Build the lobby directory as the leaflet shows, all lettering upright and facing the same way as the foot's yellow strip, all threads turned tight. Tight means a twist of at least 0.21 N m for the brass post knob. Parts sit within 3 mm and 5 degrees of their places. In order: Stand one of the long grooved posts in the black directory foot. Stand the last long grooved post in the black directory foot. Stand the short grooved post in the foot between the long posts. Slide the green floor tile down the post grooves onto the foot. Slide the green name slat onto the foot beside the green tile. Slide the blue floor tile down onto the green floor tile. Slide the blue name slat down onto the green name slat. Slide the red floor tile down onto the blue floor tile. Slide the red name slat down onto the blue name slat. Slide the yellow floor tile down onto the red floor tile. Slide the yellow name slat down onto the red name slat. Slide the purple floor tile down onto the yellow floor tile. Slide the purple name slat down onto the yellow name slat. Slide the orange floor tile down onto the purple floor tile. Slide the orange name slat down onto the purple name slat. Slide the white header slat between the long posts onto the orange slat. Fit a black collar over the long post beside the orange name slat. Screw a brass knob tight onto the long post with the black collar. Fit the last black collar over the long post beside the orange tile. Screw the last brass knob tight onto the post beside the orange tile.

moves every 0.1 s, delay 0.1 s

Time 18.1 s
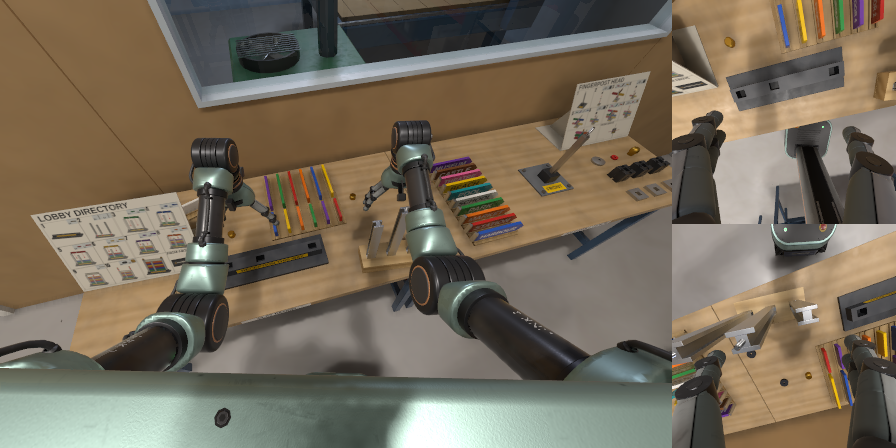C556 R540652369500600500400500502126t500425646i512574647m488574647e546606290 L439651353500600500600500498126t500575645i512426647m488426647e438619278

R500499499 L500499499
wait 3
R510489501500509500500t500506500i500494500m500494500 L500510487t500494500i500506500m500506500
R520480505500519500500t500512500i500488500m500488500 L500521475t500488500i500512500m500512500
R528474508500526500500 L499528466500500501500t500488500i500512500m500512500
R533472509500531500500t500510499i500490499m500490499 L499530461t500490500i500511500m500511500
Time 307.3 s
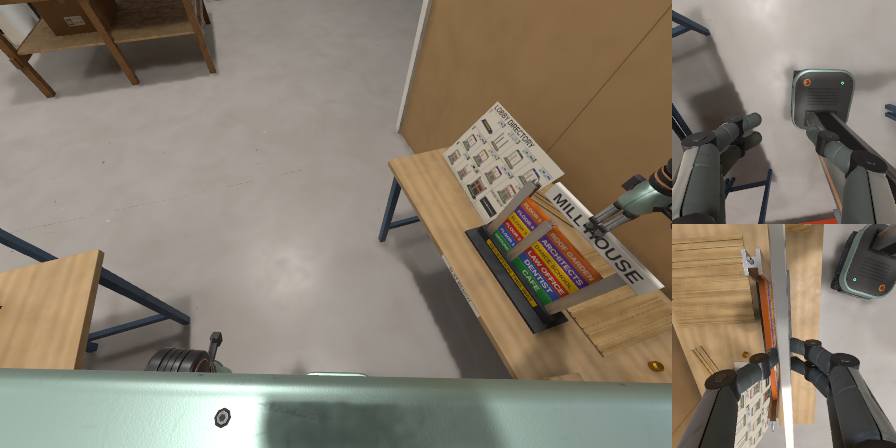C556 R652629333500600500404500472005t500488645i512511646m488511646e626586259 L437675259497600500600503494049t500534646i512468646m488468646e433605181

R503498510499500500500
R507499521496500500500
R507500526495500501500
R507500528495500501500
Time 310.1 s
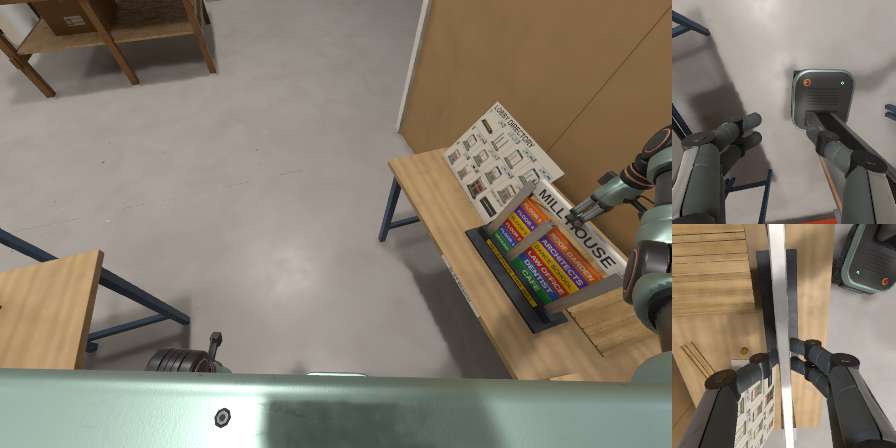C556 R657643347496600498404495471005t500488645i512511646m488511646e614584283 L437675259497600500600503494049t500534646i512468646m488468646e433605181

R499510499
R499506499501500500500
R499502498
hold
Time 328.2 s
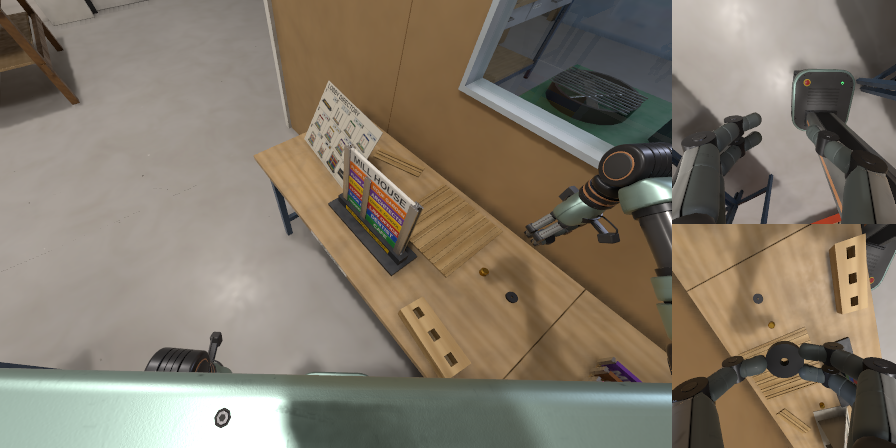C556 R623634331500600500404500473030t500475629i512522630m488522630e622596254 L437675259497600500600503494049t500534646i512468646m488468646e433605181

hold
R499499498
B500501501
B502506510
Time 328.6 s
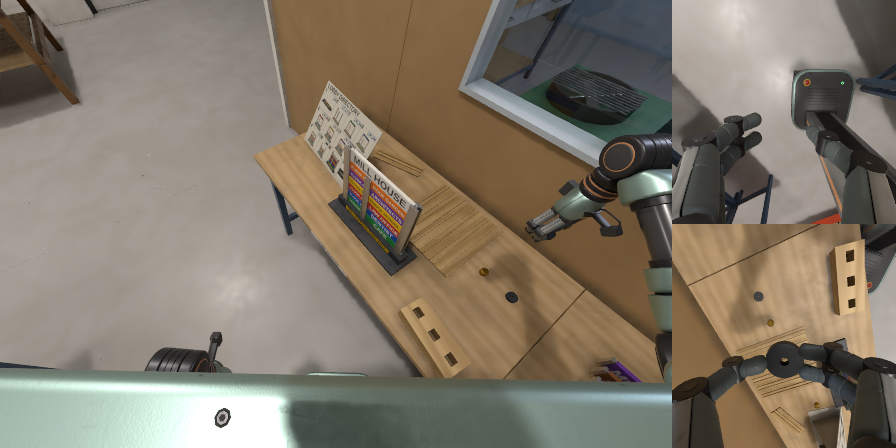C556 R622632332500600500404500470030t500475629i512522630m488522630e621596256 L437675259497600500600503494049t500534646i512468646m488468646e433605181

B505517525
B508528542
B510536554
B511542562
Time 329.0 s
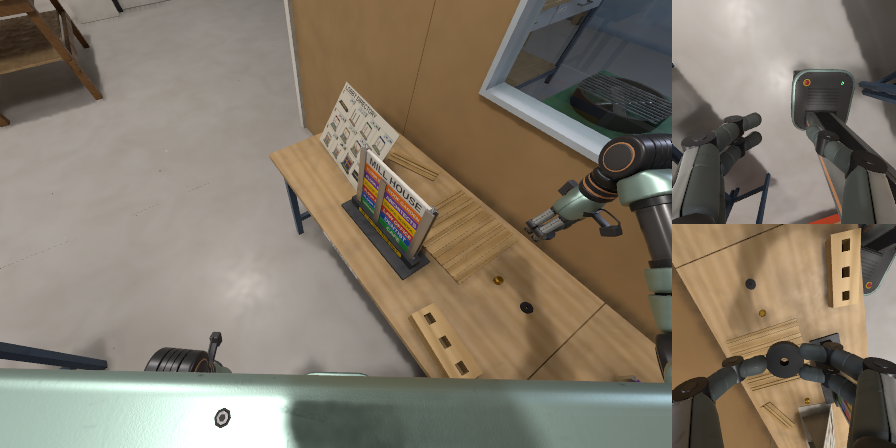C556 R621633333499600500404499470030t500475629i512522630m488522630e615596260 L435674260496600500600504494049t500534646i512468646m488468646e428605182

B511543563
B510539558
B508532549
R505500495501500500500 B506522534
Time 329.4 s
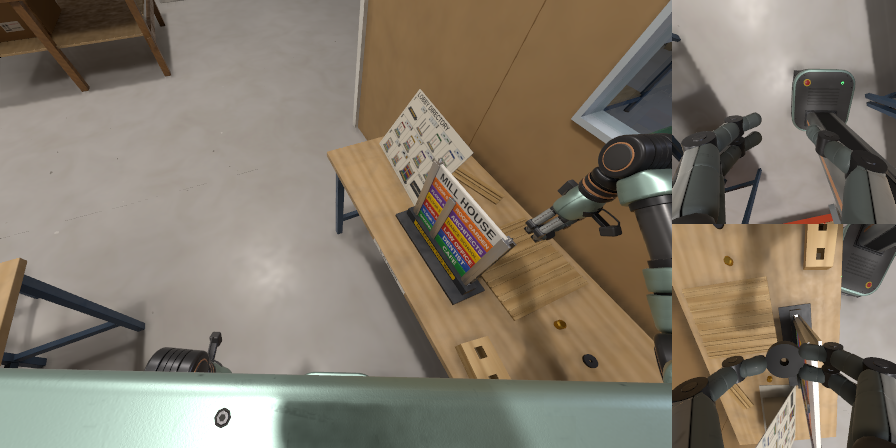C557 R623632332500600499404500471030t500475629i512522630m488522630e623596255 L438675259497600500600503494049t500534646i512468646m488468646e434605180

B503510516
hold
R505501499
hold
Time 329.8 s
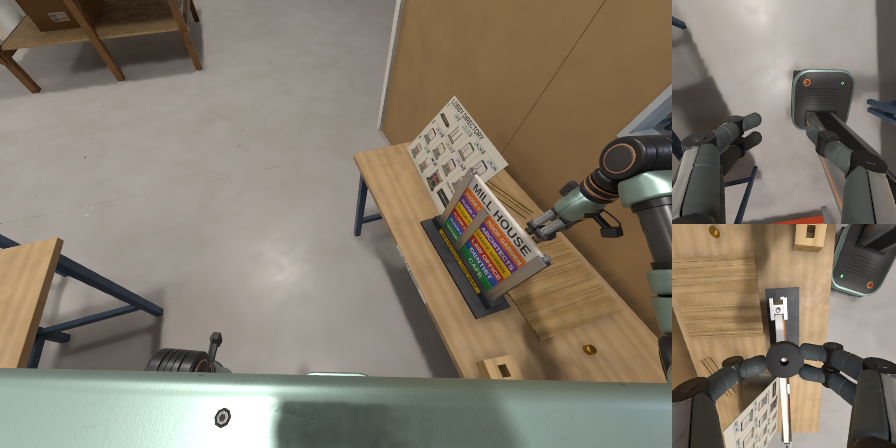C556 R623632332501600500404501470030t500475629i512522630m488522630e623596255 L438675259497600500600503494049t500534646i512468646m488468646e434605181

hold
hold
hold
hold
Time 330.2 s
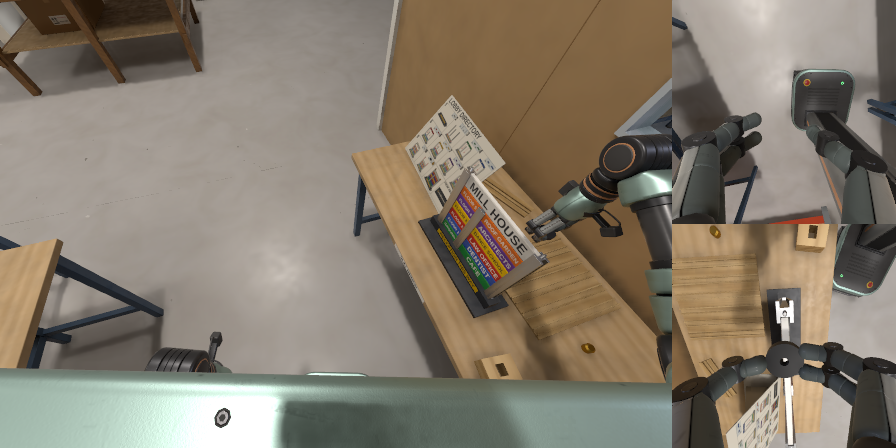C556 R622633332500600500404500471030t500475629i512522630m488522630e621596256 L437675259497600500600503494049t500534646i512468646m488468646e432605181

hold
hold
R501506498
R501513498
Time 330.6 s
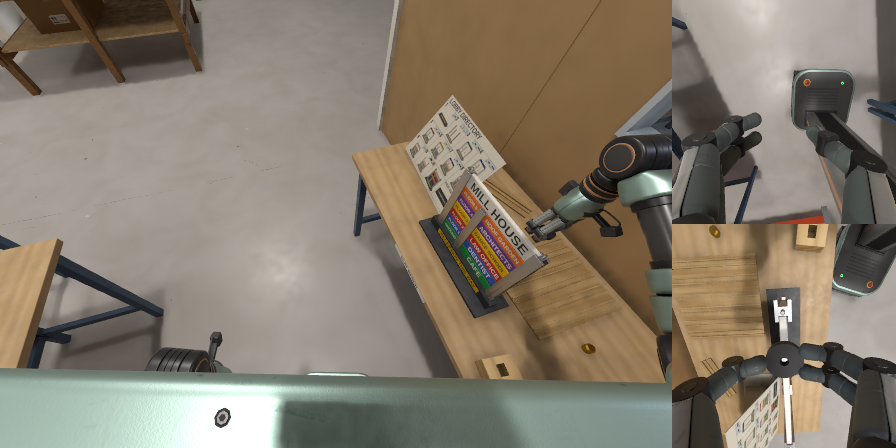C556 R622632332500600500404500470030t500475629i512522630m488522630e621596256 L437675260497600500600503494049t500534646i512468646m488468646e433605181

R501513497500501500500
R501510497
R500506498
hold
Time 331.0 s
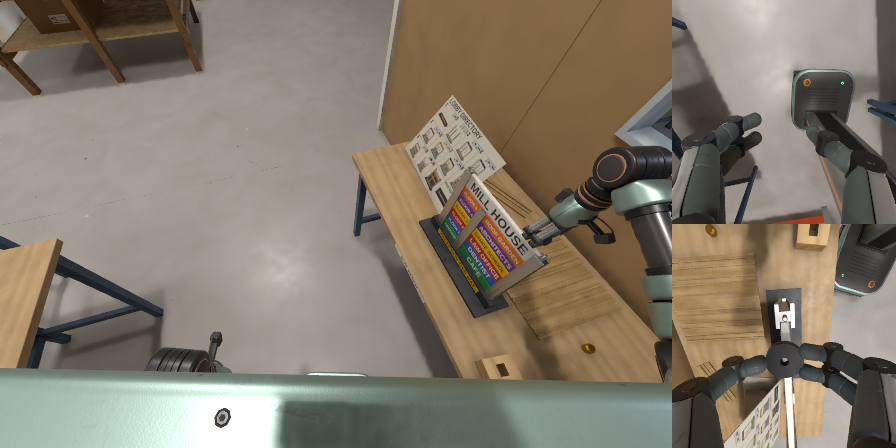C556 R623638331500600500404500471030t500475629i512522630m488522630e621597254 L437675259497600500600503494049t500534646i512468646m488468646e433605181

hold
hold
R502499488
R504501478
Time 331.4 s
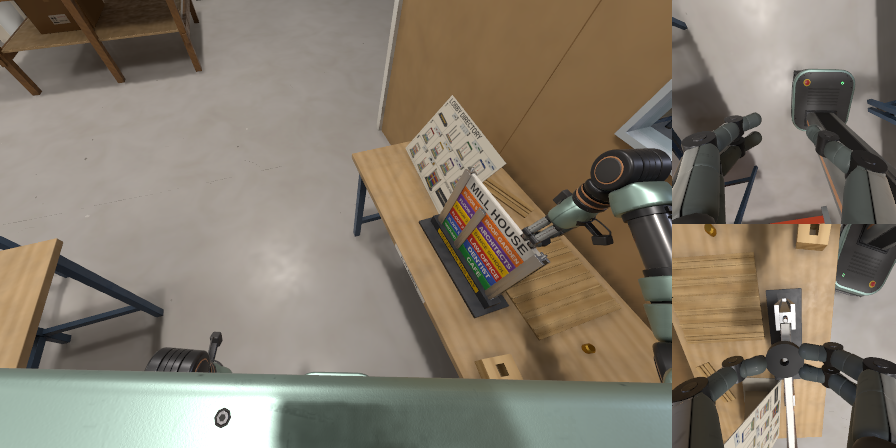C556 R623639331500600500404500471030t500475629i512522630m488522630e620598254 L437675259497600500600503494049t500534646i512468646m488468646e433605181

R503501477
R502500483
R501501491
R499502498
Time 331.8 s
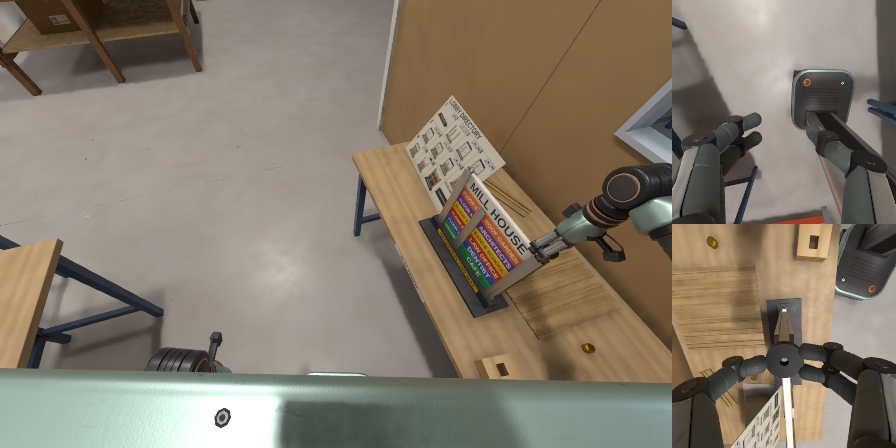C556 R625640323500600500404500471030t500475629i512522630m488522630e628589245 L437675260497600500600503494049t500534646i512468646m488468646e433605182

R498503501
R499504500
R499504499
R499503498
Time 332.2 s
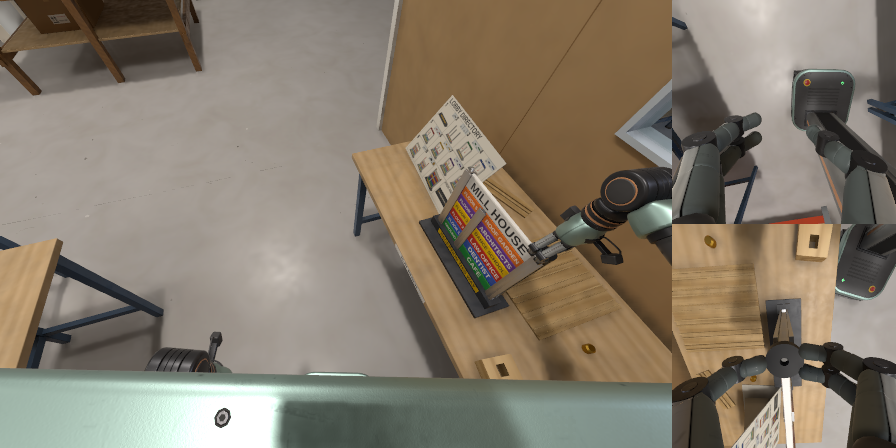C556 R625642323500600500404500471030t500475629i512522630m488522630e628589243 L437675259497600500600503494049t500534646i512468646m488468646e433605181

R499501499
hold
R499499500
hold
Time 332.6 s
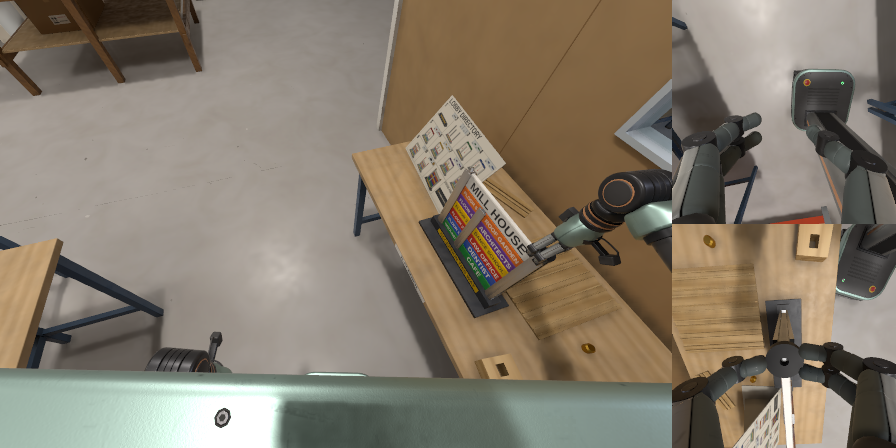C556 R625643323500600500404500471030t500475629i512522630m488522630e628590244 L437675260497600500600503494049t500534646i512468646m488468646e433605181

R499499499
hold
hold
R499502499
R499505499
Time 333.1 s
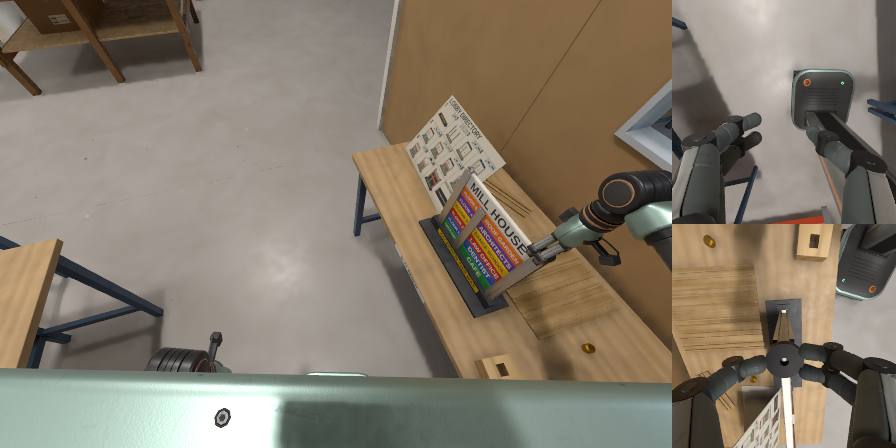C556 R625643323500600500404500471030t500475629i512522630m488522630e628590244 L437675260497600500600503494049t500534646i512468646m488468646e433605181

R499506500
R499505500t500502499m500498500
Rt500501500i500499500m500499500
Rt500499500i500501500m500501500
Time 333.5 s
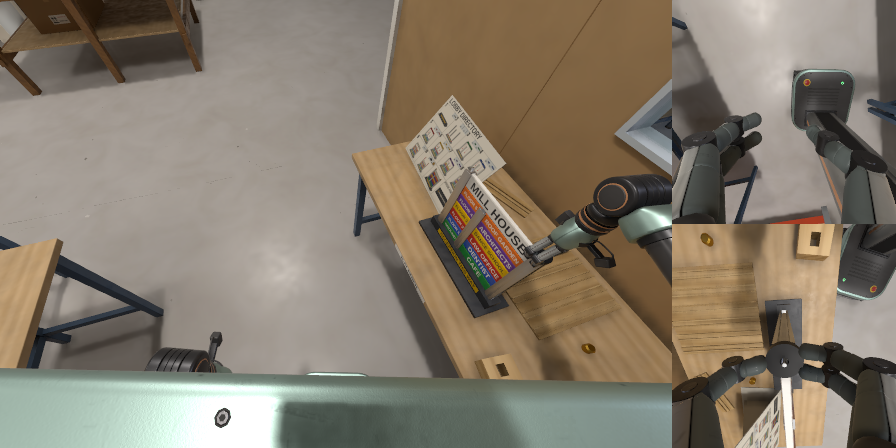C556 R625646323500600500404500471030t500474629i512522630m488522630e627592244 L437675260497600500600503494049t500534646i512468646m488468646e433605181

Rt500498500i500502500m500502500
Rt500498500i500503500m500503500
Rt500498500
Rt500499500i500502500
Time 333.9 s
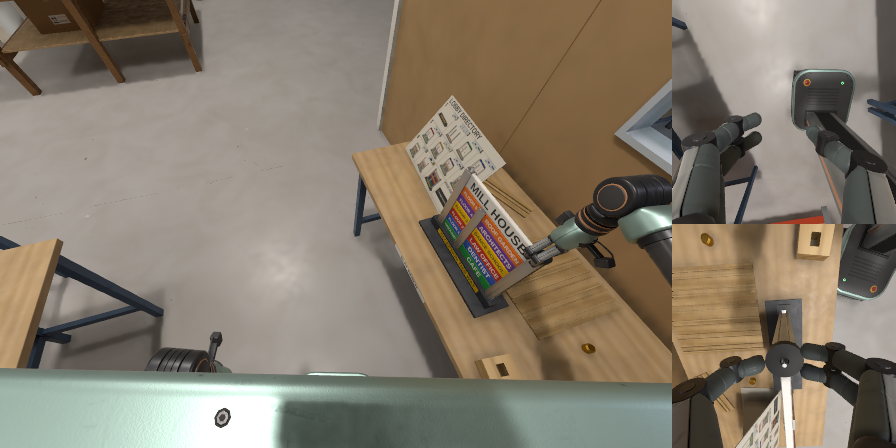C556 R625646323500600500404500471034t500472630i512524631m488524630e627592244 L437675260497600500600503494049t500534646i512468646m488468646e433605181

Rt500501500m500501500
Rt500501500m500501500
R499498499
R499497499
R499495499
R499490500
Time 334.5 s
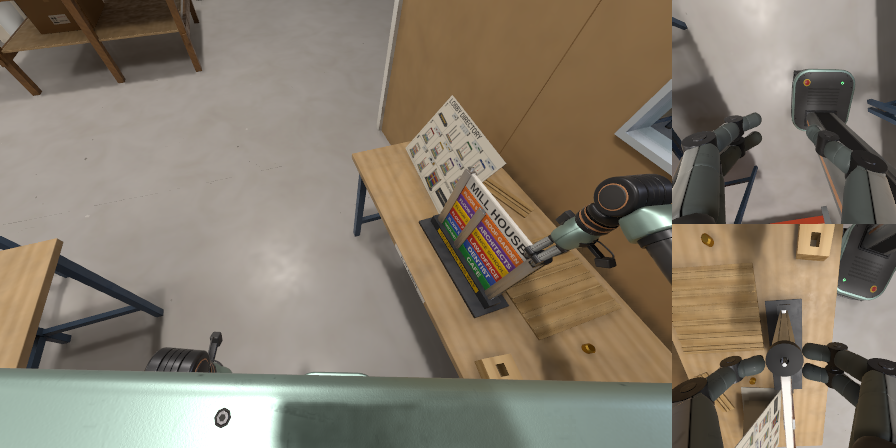C556 R625645323500600500404500471035t500473629i512526631m488526631e627591243 L437675260497600500600503494049t500534646i512468646m488468646e433605181

R503479501
R510471502
R529480505500499500500
R547496507
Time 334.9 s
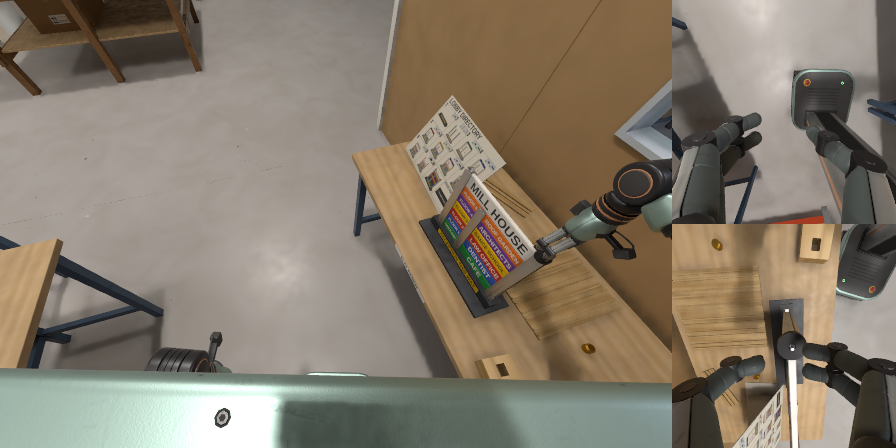C556 R629636324500600500404500471036t500473629i512526631m488526631e630586244 L437675260497600500600503494049t500534646i512468646m488468646e433605181

R552514499500498500500
R546528488500497500500
R532538475
R516542467501498499500
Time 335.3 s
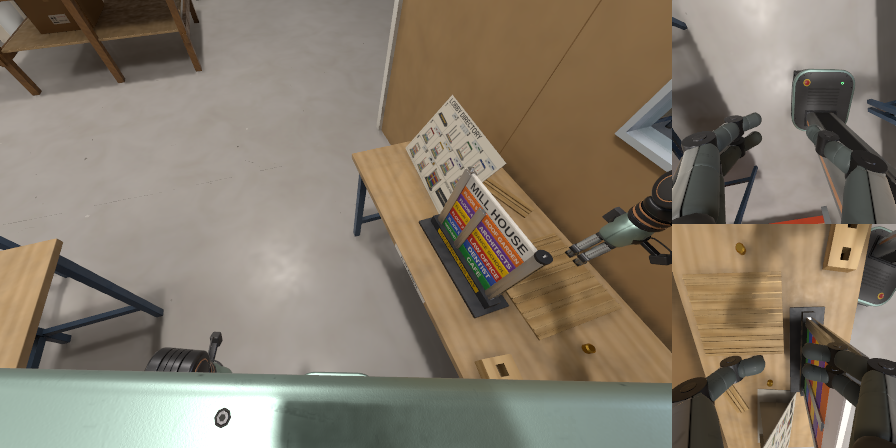C556 R648643322499600499405499468036t500473630i512526631m488526631e631583245 L437675259497600500600503494049t500534646i512468646m488468646e433605181

R506544462
R500544461500499499500
R498545460500499499500
R499544461500498500500
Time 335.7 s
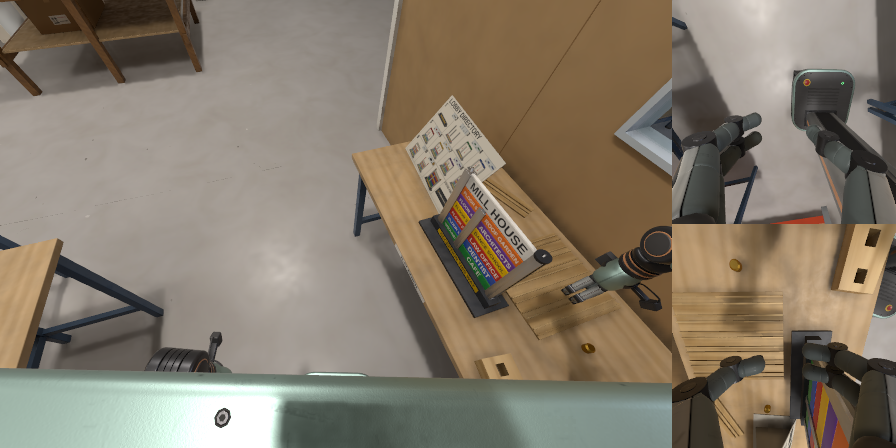C556 R653665305500600500406500466036t500473630i512526631m488526631e634578235 L437675260497600500600503494049t500534646i512468646m488468646e432605182

R500546460
R500546461500499500500
R500544461500498500500
R499544461
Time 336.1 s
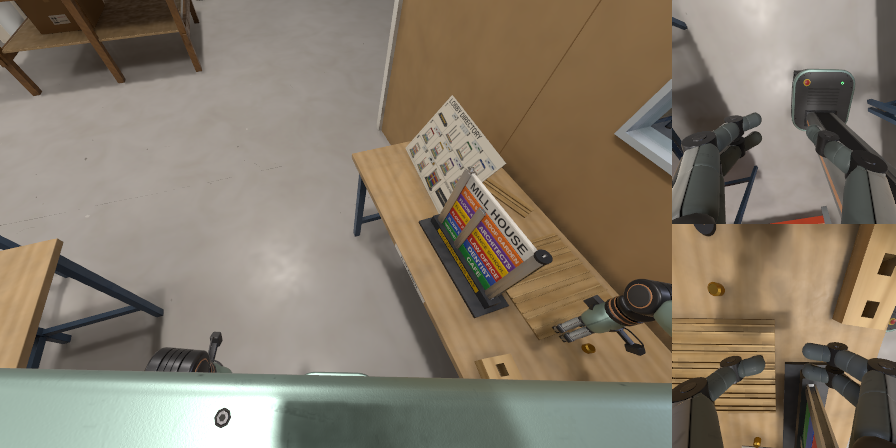C556 R653685288500600500407500464036t500473630i512526631m488526631e631582227 L437675260497600500600503494049t500534646i512468646m488468646e433605181

R499546460500499499500
R499544462500499499500
R499538466500498500500
R499530473
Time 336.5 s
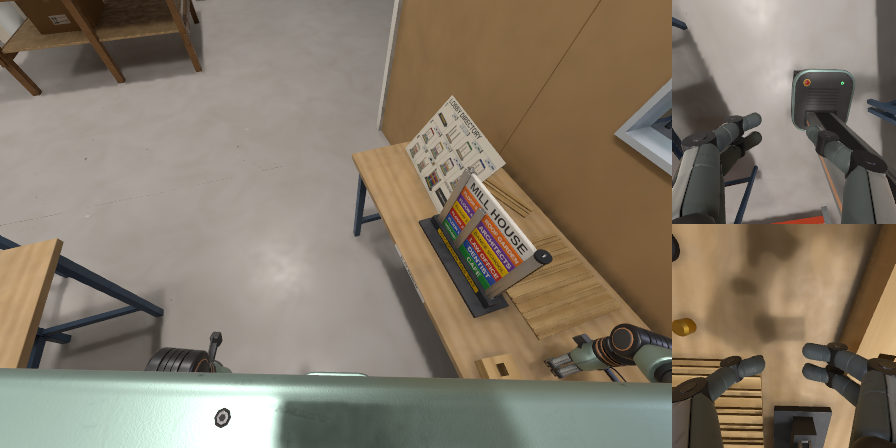C556 R653705271500600500408500462036t500473630i512526631m488526631e624593220 L437675260497600500600503494049t500534646i512468646m488468646e433605181

R499516486
R499505495
hold
hold
B503498499
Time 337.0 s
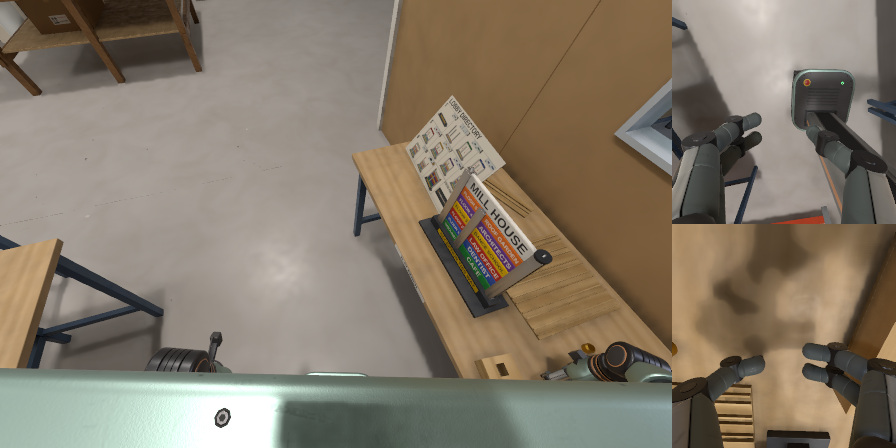C556 R653712265500600500408500461036t500473630i512526631m488526631e620599219 L437675260497600500600503494049t500534646i512468646m488468646e433605181

B510491496
B520481491
B530472487
B538466484
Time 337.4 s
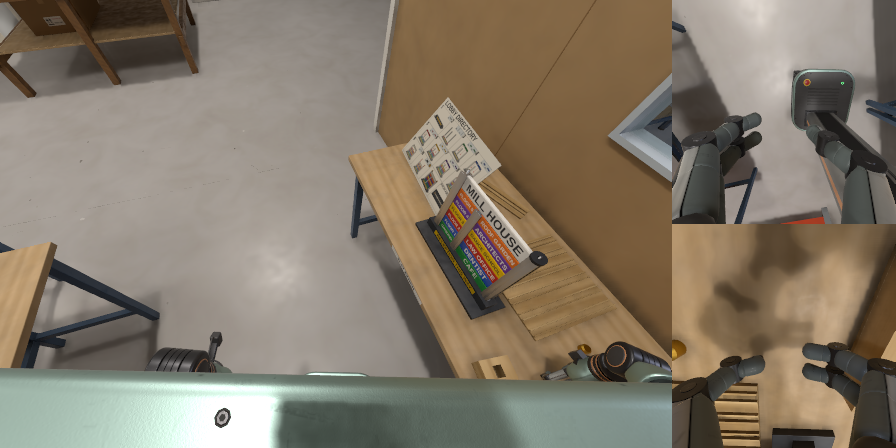C556 R654711267500600500408500461036t500473630i512526631m488526631e622599221 L438675261497600501600503494049t500534646i512468646m488468646e435605184

R503503504 B544461483
B545459482
B542461482
B538465483
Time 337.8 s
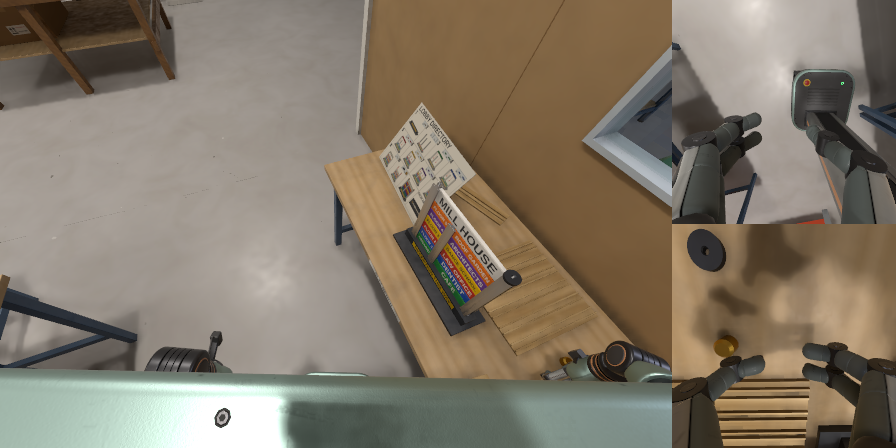C556 R653712265500600500408499461036t500473630i512526631m488526631e619599218 L437675259497600500600503494049t500534646i512468646m488468646e432605181

B531472487
B522480491
B512489495
hold
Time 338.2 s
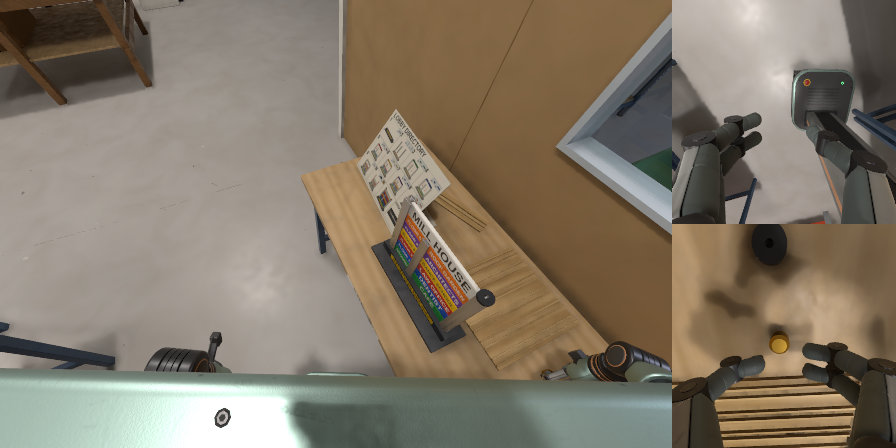C556 R652712265499600500408499461036t500473630i512526631m488526631e618598217 L436675259497600500600503494049t500534646i512468646m488468646e431605180

hold
hold
hold
hold
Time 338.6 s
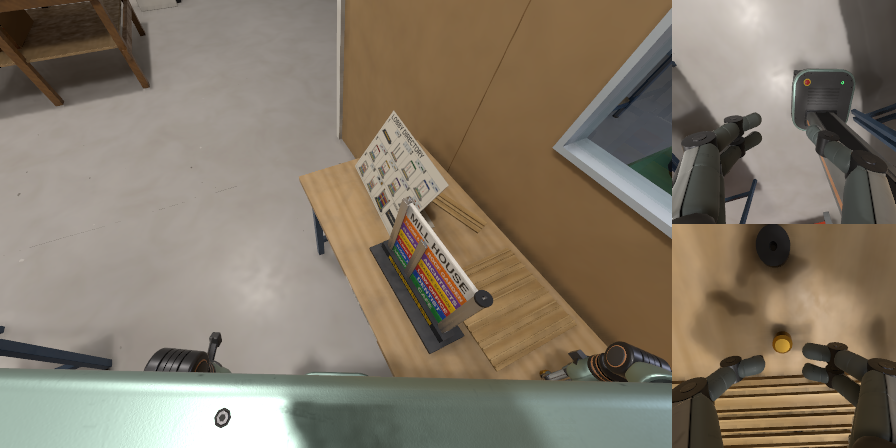C556 R653711266500600500408500461036t500473630i512526631m488526631e620598219 L437675260497600500600503494049t500534646i512468646m488468646e433605182

hold
hold
hold
hold
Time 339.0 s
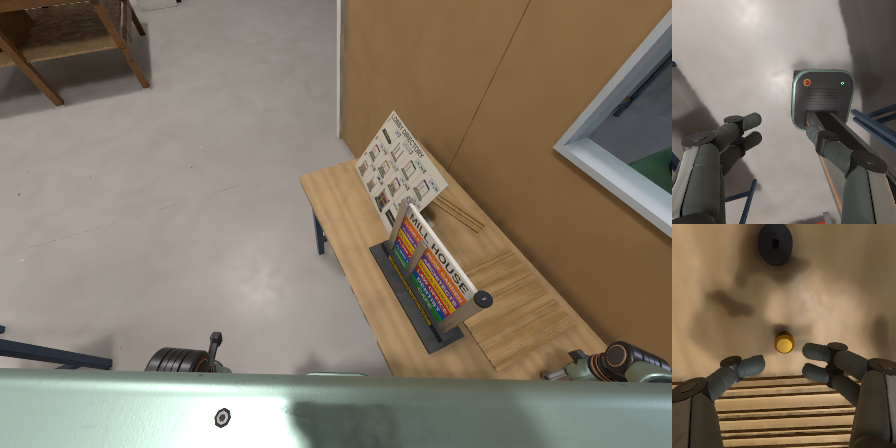C556 R653712265500600500408499461036t500473630i512526631m488526631e619599218 L437675259497600500600503494049t500534646i512468646m488468646e432605181

hold
R500514501
R501528502
R499529502
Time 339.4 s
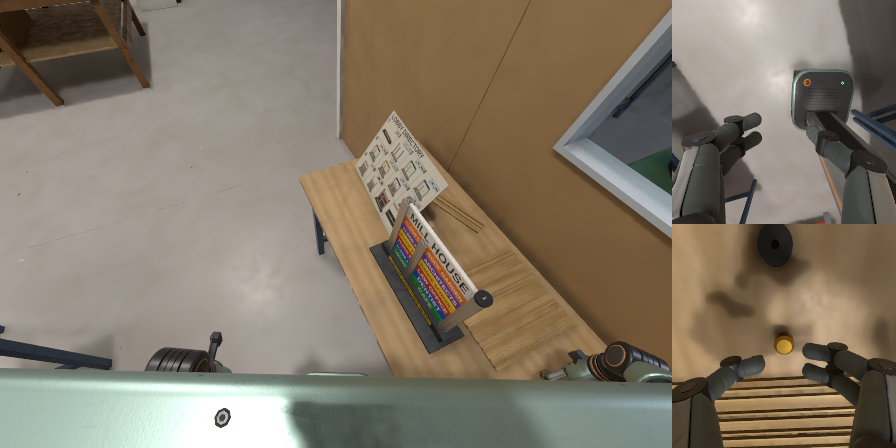C556 R654714266500600500408500461036t500473630i512526631m488526631e618601221 L437675260497600500600503494049t500534646i512468646m488468646e433605182

R499522501
R498511500
R498503499
hold
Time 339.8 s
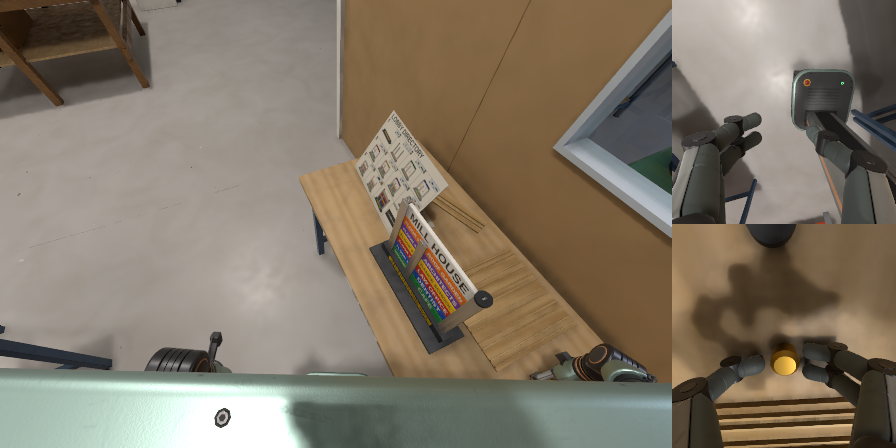C556 R653724266499600500408499461036t500473630i512526631m488526631e612609228 L437675259497600500600503494049t500534646i512468646m488468646e433605181

hold
Rt500505500i500496500m500496500
Ri500495500m500495500
Rt500505500i500495500m500495500
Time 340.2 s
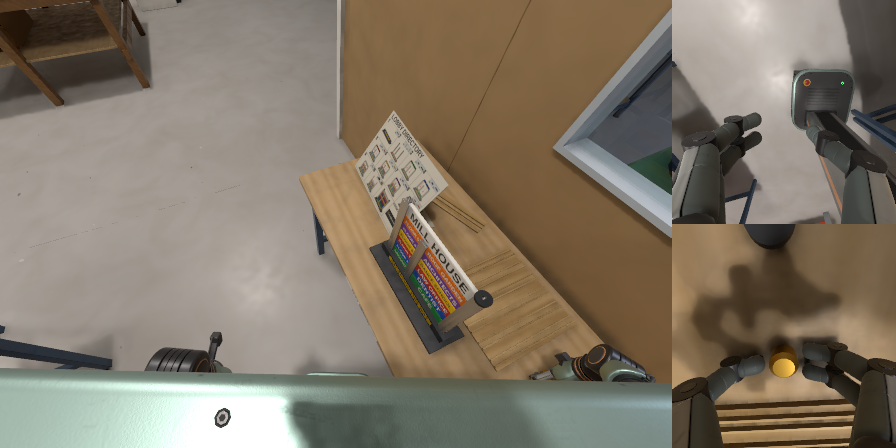C556 R653724266500600500408500461034t500473629i512525631m488525631e612609229 L437675260497600500600503494049t500534646i512468646m488468646e433605181

Rt500503500i500495500m500495500
Rt500502500i500495500m500495500
Rt500497500i500495500m500495500
Rt500497500i500495500m500495500
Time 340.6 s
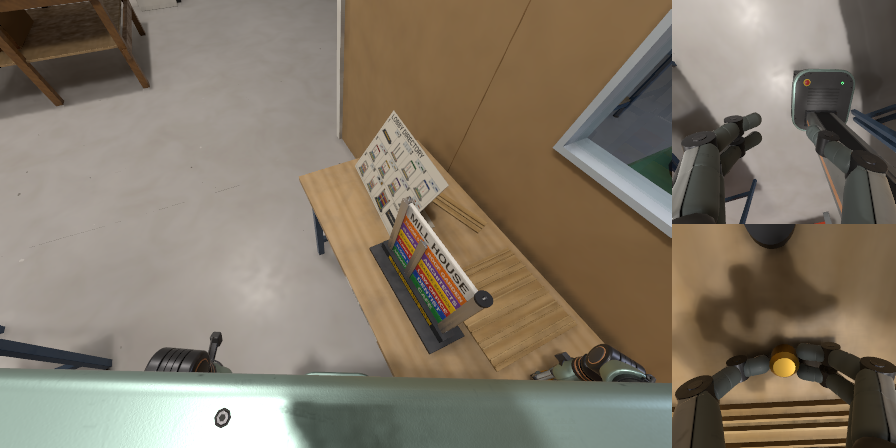C556 R653724266500600500408500461024t500478630i512519631m488519631e612609228 L437675260497600500600503494049t500534646i512468646m488468646e433605181

Ri500500499m500495500
Ri500501500m500495500
Rm500495500
Rt500504499i500498499m500499499
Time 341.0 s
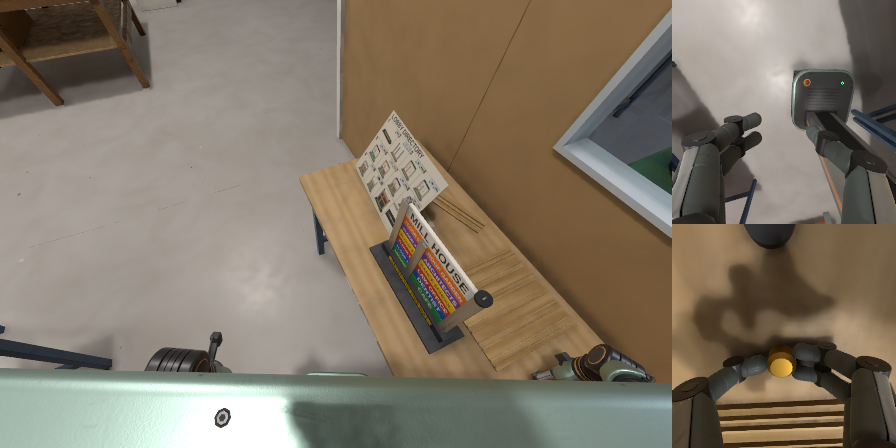C556 R653724266500600500408500461023t500475630i512517630m488514631e612609228 L437675260497600500600503494049t500534646i512468646m488468646e433605181

Rt500507498i500496499m500499498
Rt500506498
Rm500497499
Rt500504499i500496499m500496499
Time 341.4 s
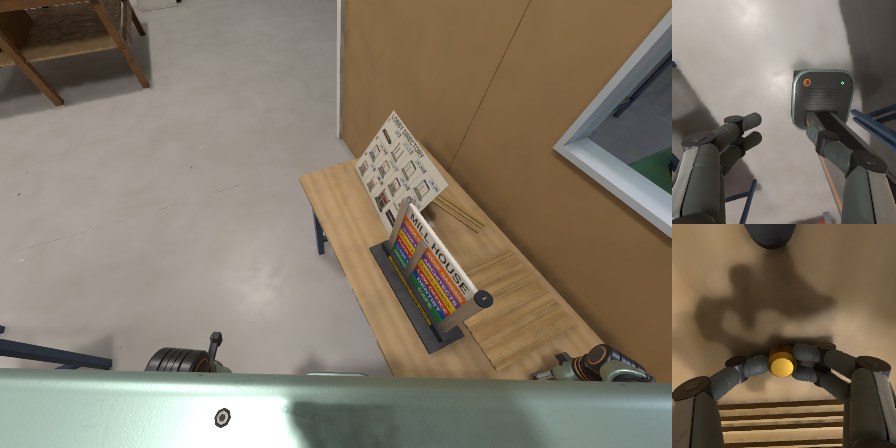C556 R653724266500600500408500461020t500478629i512516630m488514630e612609228 L437675260497600500600503494049t500534646i512468646m488468646e433605181

Rt500505498m500495498
Ri500495498
R500498500
R500495500
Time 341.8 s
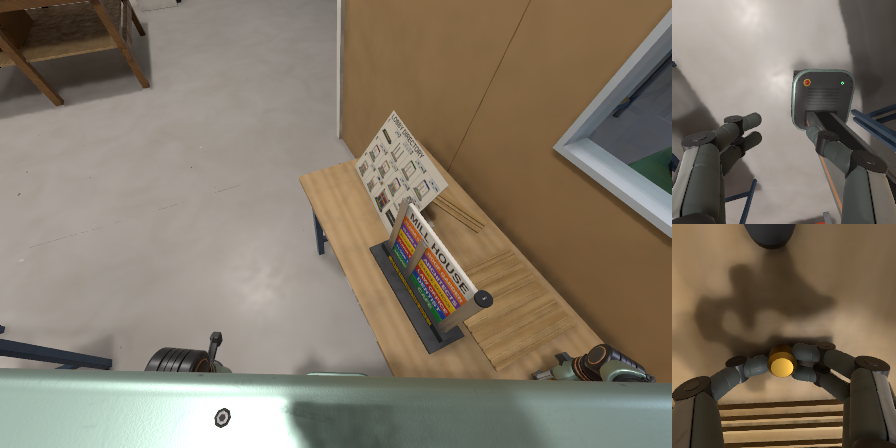C556 R653724266500600500408500461020t500478630i512516631m488514631e612609228 L437675260497600500600503494049t500534646i512468646m488468646e433605181

R500491500
R499488500
R499485500
R499481499t500506498
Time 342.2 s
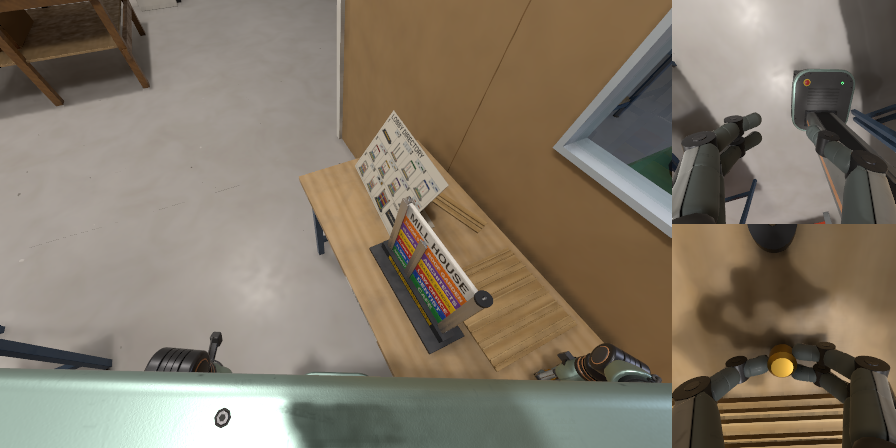C556 R653721266500600500408500461020t500478629i512516630m488514631e613607225 L437675260497600500600503494049t500534646i512468646m488468646e433605181

R499479500i500494497m500495497
R499486500t500507497m500494497
R499495500
hold
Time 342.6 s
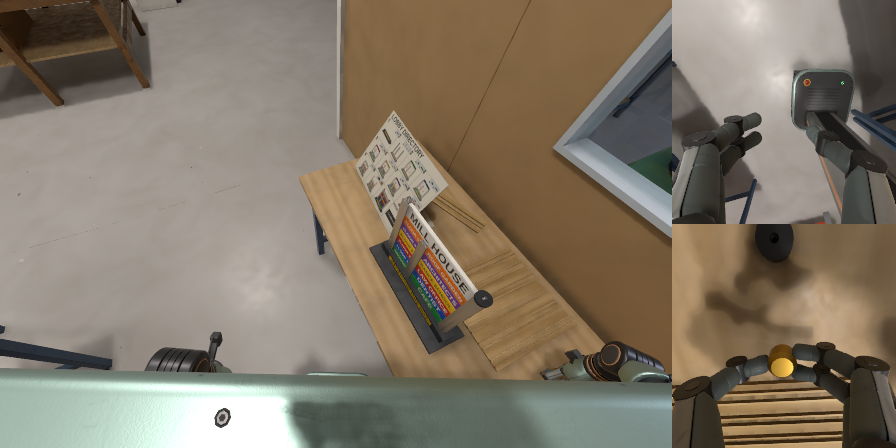C556 R653714266500600500408500461019t500478630i512516630m488514631e618601220 L437675260497600500600503494049t500534646i512468646m488468646e433605182

hold
hold
hold
R499496500 L499497500
R499489500e500490499 L499491500e500491500
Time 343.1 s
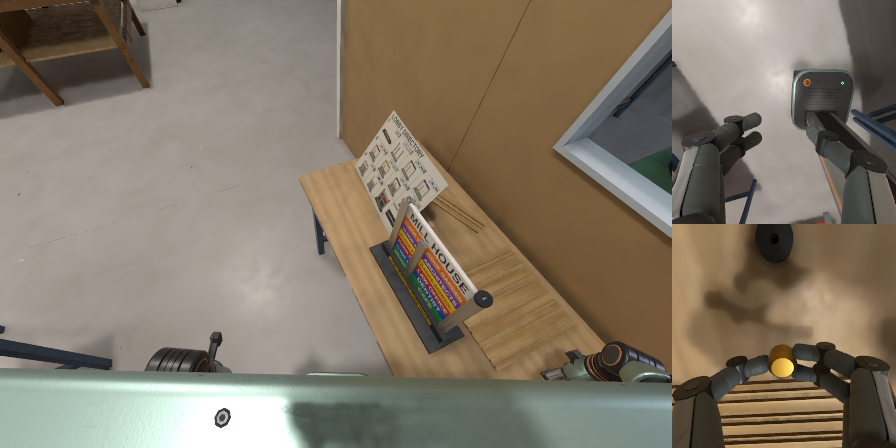C556 R653714266500600500408500461019t500478629i512516630m488514631e618601220 L437675260497600500600503494049t500534646i512468646m488468646e433605181

R499482500e499483500 L499483500e500482500
R499478500e499479500 L499479500e500478500
R499479500e499480500 L499481500e501479500
R499485500e499486500 L499487500e500485500
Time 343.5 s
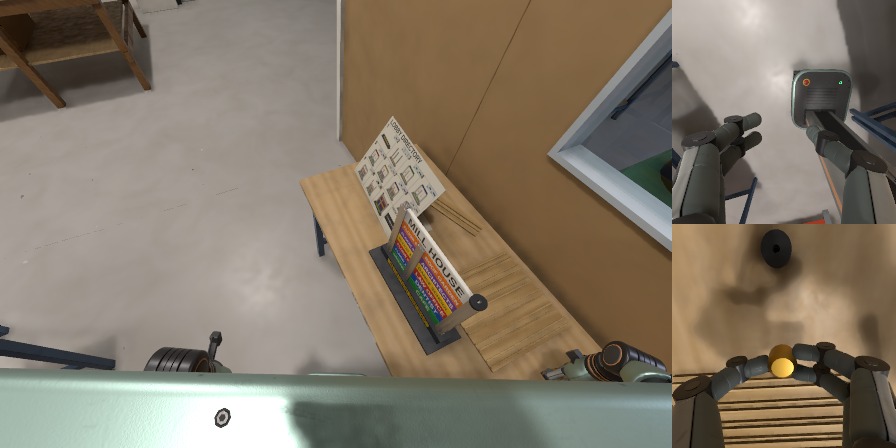C556 R653714266500600500408500461019t500478629i512516630m488514631e618601220 L437674260497600500600503494049t500534646i512468646m488468646e433605181

R499493500e499494500 L499494500e500493500
hold
hold
hold
hold
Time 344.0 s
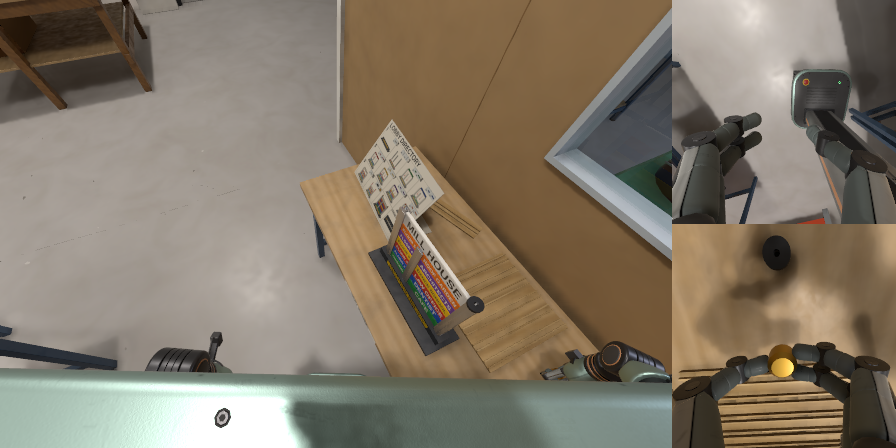C556 R653714266500600500408500461019t500478629i512516630m488514631e618601220 L437675260497600500600503494049t500534646i512468646m488468646e433605181

R499493500
R499486500
R499479500
R496472503500498500500
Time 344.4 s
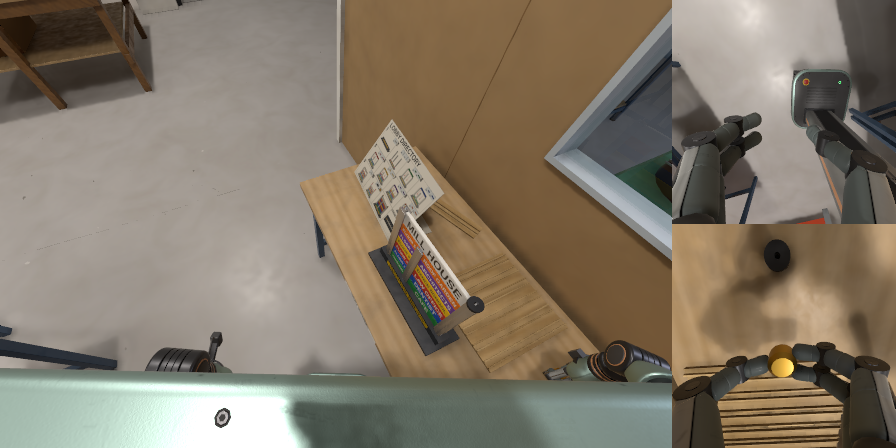C556 R653712266500600500408500461019t500478629i512516630m488514631e620599219 L437675260497600500600503494049t500534646i512468646m488468646e433605181

R485467512500492500500
R474464522500486500500
R467464528500482500500
R464465530500481500500
